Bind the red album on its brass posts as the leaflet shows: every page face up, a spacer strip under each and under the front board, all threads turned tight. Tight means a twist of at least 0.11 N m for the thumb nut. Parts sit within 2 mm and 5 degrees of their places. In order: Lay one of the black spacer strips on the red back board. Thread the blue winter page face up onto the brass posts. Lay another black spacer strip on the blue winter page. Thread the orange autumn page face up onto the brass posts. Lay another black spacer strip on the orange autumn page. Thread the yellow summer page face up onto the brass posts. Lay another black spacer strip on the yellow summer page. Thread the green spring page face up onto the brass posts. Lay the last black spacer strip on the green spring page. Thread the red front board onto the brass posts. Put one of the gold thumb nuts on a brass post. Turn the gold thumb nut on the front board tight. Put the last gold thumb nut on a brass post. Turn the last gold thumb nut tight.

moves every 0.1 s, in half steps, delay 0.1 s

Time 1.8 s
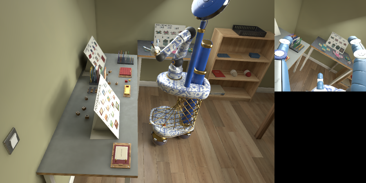C536 R547679672482512598598504518142t500418647i571541647m429541647e618631648

hold
R500496500
R500486500e500486500
R500472500e501470498
R500460500e500460500
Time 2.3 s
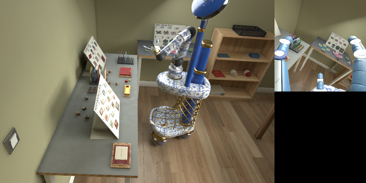C536 R547677672482512598598504518142t500418647i571541647m429541647e618630649

R500450500e499456508
R501450503e499456508
R501454503e500456504
R500458500e500458500
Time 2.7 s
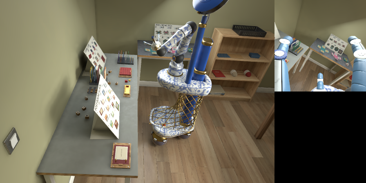C536 R547668672482512598598504518142t500418647i571541647m429541647e617621650

R500460500e499460497
R500460500e501460498
R500458500e500458500
R500456500e500458500
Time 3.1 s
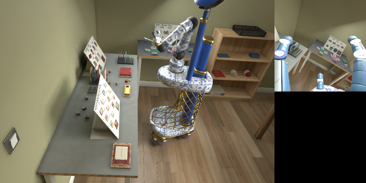C536 R547658672482512598598504518142t500418647i571541647m429541647e617612650

R500460500e501460498
R500462500e501460498
R500462500e501460498
R500468500e501462492
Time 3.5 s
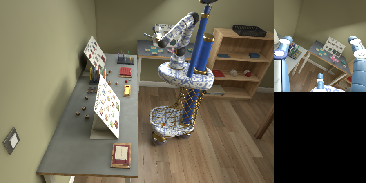C536 R547649672482512598598504518142t500418647i571541647m429541647e617603650

R500480500e503472488
hold
hold
hold
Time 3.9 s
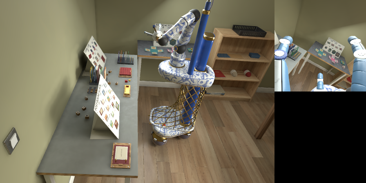C536 R547645672482512598598504517142t500418647i571541647m429541647e618597648

hold
hold
Re492496507
Re484492517
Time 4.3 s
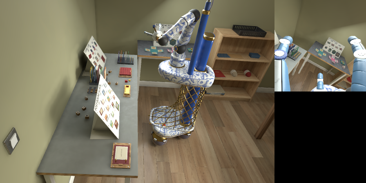C536 R547645672482512598598504518142t500418647i571541647m429541647e618597648

hold
hold
hold
B500501500
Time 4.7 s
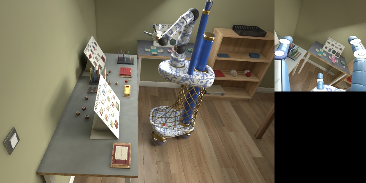C536 R547645672482512598598504518142t500418647i571541647m429541647e616596651

B501505500
B504511500
B506517500
B507523500
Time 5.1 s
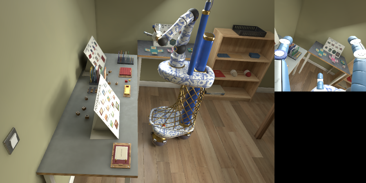C536 R545645669482512598598504518142t500418647i571541647m429541647e614596648

B509530499
B511536499
B513540500
B514545500
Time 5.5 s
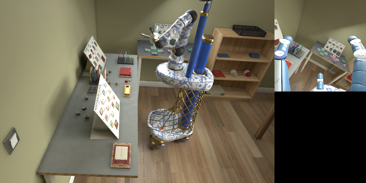C536 R539645656482512598598504517142t500418647i571541647m429541647e609596636

B515549499
B516552499
B517555499
B518557499
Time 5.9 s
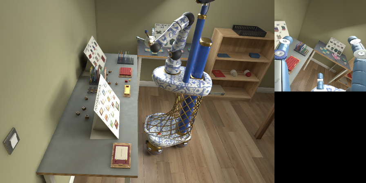C536 R530645638482512598598504517142t500418647i571541647m429541647e599596617

B518559500
B518559500
B518558499
B518558499
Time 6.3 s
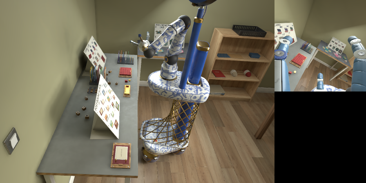C536 R516645612483512598598504517142t500418647i571541647m429541647e587596593

B517556499
B517554499
B516550500
B514546500
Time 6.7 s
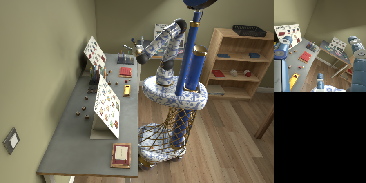C536 R505645589483512598598504517142t500418647i571541647m429541647e575596570

B513543499
B512538499
B510531500
B508526500
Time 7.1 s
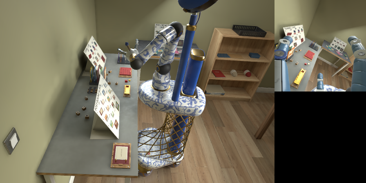C536 R496645573483512598599504517142t500418647i571541647m429541647e566596552

B506520500
B504513500
B502507500
hold
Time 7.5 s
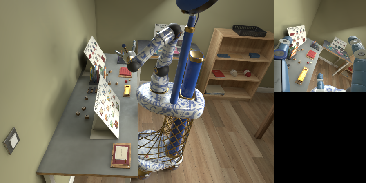C536 R493645566483512598599504517142t500418647i571541647m429541647e562596544

hold
hold
hold
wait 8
R501500503
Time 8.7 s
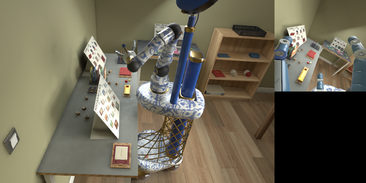C536 R493645566483512598599504517142t500418647i571541647m429541647e562596544

R502502510498504504500t500506500i495497500m505497500
R504506521498506510500t500512500i490494500m510494500
R505512537497510516500t500511500i490494500m510494500
R509516550495514522500t500509499i491495499m509495499
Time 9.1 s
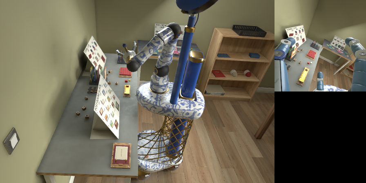C536 R494646569486512598599509513129t500427647i563536647m437536647e561596545

R511520559492518527500t500506500i491495500m509495500e494496515
R511524564493520530500t500505500i490495500m510495500e493496510
R511526564493520530500t500506500i490494500m510494500e491498511
R510528566493520530500t500507500i490494500m510494500e491498509
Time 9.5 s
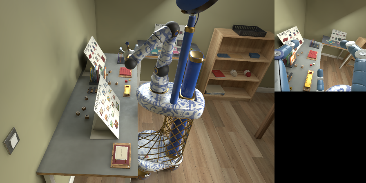C536 R496651582497515599595530499106t500436647i552530647m448530647e559595548

R509530563493520530500t500508500i490494500m510494500
R508532561493520532500t500508500i490494498m510494498
R507534558493518532500t500508500i490494494m510494494
R508536556493518530500t500508500i490494490m510494490
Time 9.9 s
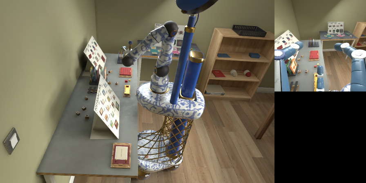C536 R499658596508520598584551482080t500446647i539523646m461523646e557595548

R507540553493520530500t500508500i489494488m511494488
R506544551493520532500t500511495i491495492m509495492
R505546548493518532500t500512491i496498496m504498496
R504550545493518532500t500512489i497498499m503498499
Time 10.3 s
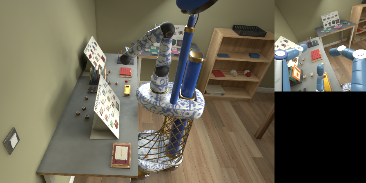C536 R501666607516527595569565470055t500455646i527516634m473516634e552596546

R503552543493520530500t500512490
R502554540493520530500t500508498i493496497m507496497
R500556535493518532500t500495504i499500500m501500500
R499560532491520531500t500497500
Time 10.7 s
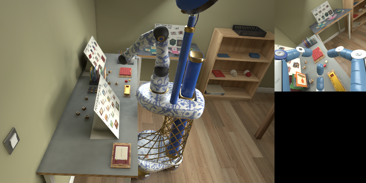C536 R503679617525536590544579456037t500471635i522513632m478513632e542599538

R496562529491520531500t500501496
R493562525491520531500t500505495
R494564524491520531500t500502498i498498498m502498498
R493564521492522529500t500505498i491494495m509494495
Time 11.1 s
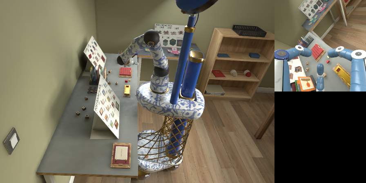C536 R502693623529547583517583447040t500470633i524514633m476514633e529605534

R490566517490522528500t500502500i501500500m499500500e439530504
R485564513490522528500
R484562511488524527500t500499501
R483564508488524527500
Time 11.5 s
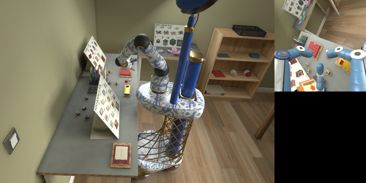C536 R500708627533558574489581442037t500473632i523513632m477513632e515612534

R481562504489524526500
R476558500489524526500
R473556497487526525500
R471554496485526524500
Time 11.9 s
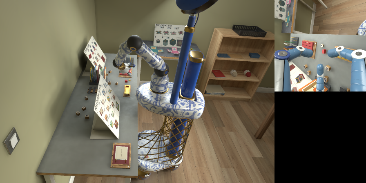C536 R495722627534570563463572441039t500472633i524514632m476514632e504617540

R468548493485526524500
R467544490485526524500
R464540486485526524500
R461538485485526524500
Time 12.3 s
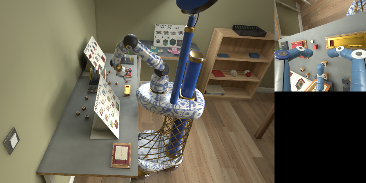C536 R488733625532581549440557444039t500472633i524514632m476514632e498620550

R459532484486526522500
R458528481484528521500
R459524480484528521500
R457520479484528521500
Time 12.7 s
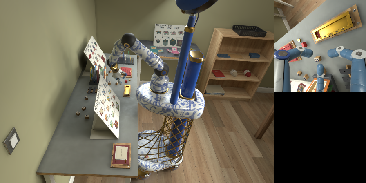C536 R478741621527590534421541454039t500472633i524514632m476514632e495621558

R456516476485526520500
R454514475485526520500
R452512474484528521500
R452510474484530521500
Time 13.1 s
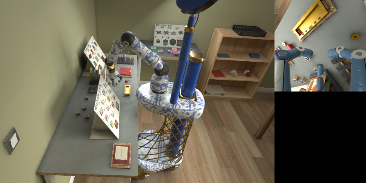C536 R469744616520596521409526467039t500472633i524514632m476514632e493621565

R451510476485528520500
R449512477485528520500e494508524
R454514480486526518500
R460514482487522514500
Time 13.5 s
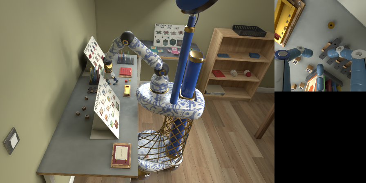C536 R457747610507600506401508488039t500472633i524514632m476514632e493622571

R470510489491516511500
R482508492494510508500
R493504497
hold
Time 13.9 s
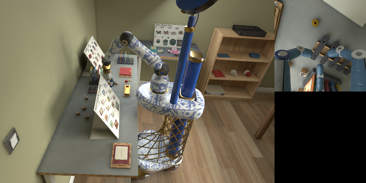C536 R451750608500600500400500499039t500472633i524514632m476514632e491624574

R500500500
hold
R500502500
R499510502
R498522505
R497532507501500498500
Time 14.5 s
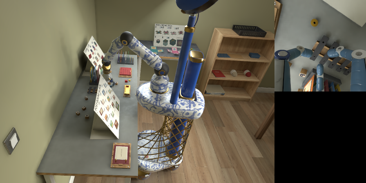C536 R451751608500600500400500499039t500472633i524514632m476514632e491625575

R495536507
R496534505
R498530504500502500500
R501522503
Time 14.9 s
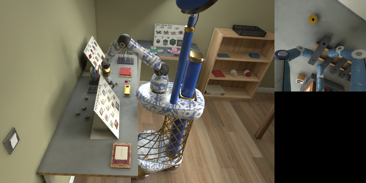C536 R450758609501600500400501499039t500472633i524514632m476514632e487631577

R499514502
R500506500
hold
R500500500
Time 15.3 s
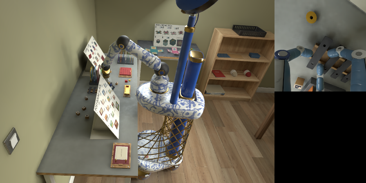C536 R450762610501600500400501500039t500472633i524514632m476514632e485633578

Rt500504500i498499500m502499500
Rt500506500i496498500m504498500
Ri496498500m504498500
Rt500504500i496498500m504498500
